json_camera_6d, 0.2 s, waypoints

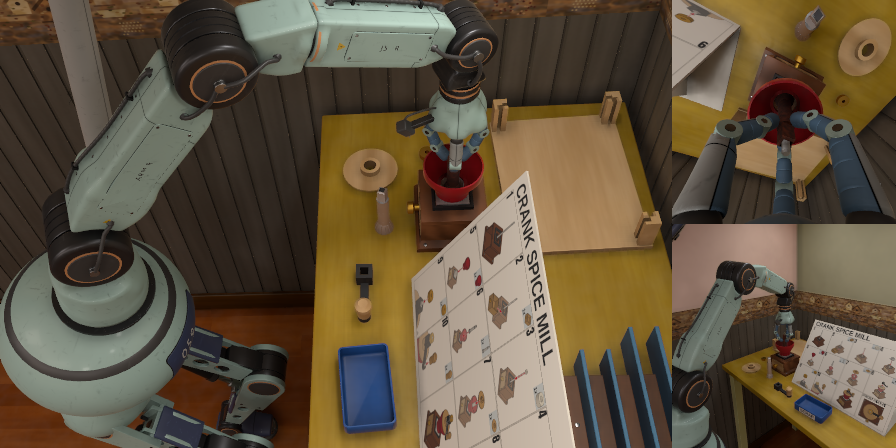R 192 -108 1238, 8 58 81, 10 -81 57, 15, tips 0 -14 146, 15 8 146, -13 8 146. Base. Camera 1925, -8 -58 -81
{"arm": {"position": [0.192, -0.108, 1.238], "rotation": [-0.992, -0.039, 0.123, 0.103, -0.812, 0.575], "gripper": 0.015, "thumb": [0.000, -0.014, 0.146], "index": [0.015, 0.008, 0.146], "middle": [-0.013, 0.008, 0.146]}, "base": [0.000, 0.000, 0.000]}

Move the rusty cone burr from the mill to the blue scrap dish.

{"arm": {"position": [0.190, -0.121, 1.219], "rotation": [-0.992, -0.038, 0.124, 0.103, -0.812, 0.574], "gripper": 0.000, "thumb": [0.000, -0.007, 0.142], "index": [0.004, 0.003, 0.141], "middle": [-0.002, 0.001, 0.140]}, "base": [0.000, 0.000, 0.000]}
